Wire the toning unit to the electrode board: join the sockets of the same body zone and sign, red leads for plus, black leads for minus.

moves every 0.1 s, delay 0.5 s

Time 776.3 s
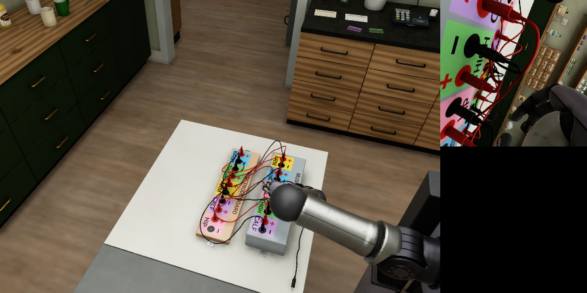C544 R547756470500551586400499500010t514523590i514555592m505536562r492534556e540680392

hold
hold
hold
R501499499 B501504500
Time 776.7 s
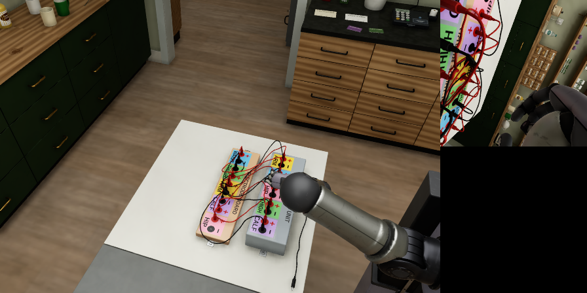C544 R547743467499551586400499500010t514523590i515555592m505536563r492534556e544666387

B505515500
B508527500
B509532500
B507525500
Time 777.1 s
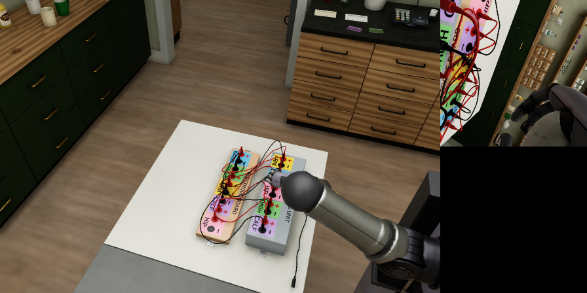C544 R547742467499551586400499500010t514523590i515555592m505536563r492534556e544665387

hold
hold
hold
hold
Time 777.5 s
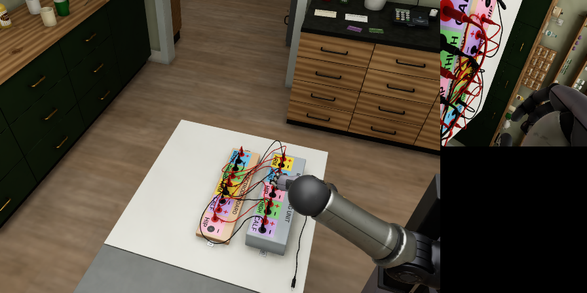C544 R553742463500551586400499500010t514523590i515555592m505536563r492534556e549665383

hold
hold
hold
hold
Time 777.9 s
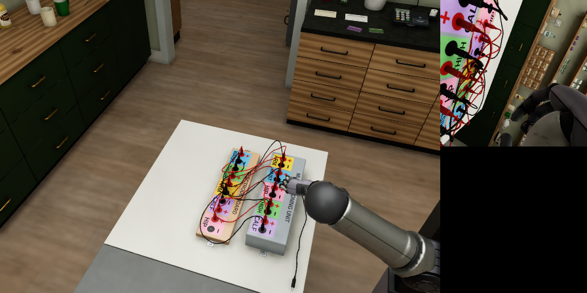C544 R558742460499551586400499500010t514523590i515555592m505536563r492534556e555665379

hold
hold
R502503489496501501500
R503508479492501502500
